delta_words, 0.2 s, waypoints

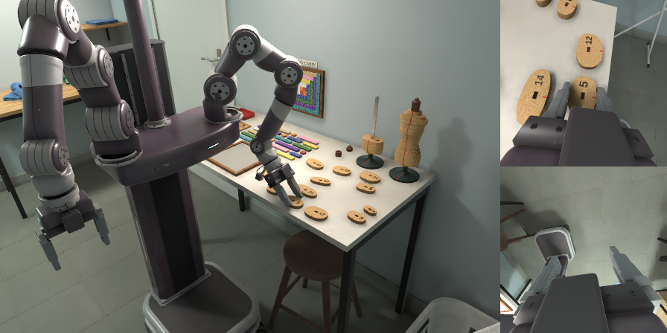R -391 509 584, 0 100 0, -74 0 -67, 94. L 108 734 1054, 47 74 -48, -72 1 -69, 50. Base. Camera 1514, -3 49 87, 100 6 0

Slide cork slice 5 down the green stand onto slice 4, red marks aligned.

R tipaway 0 L up 13 close 10 B500500500
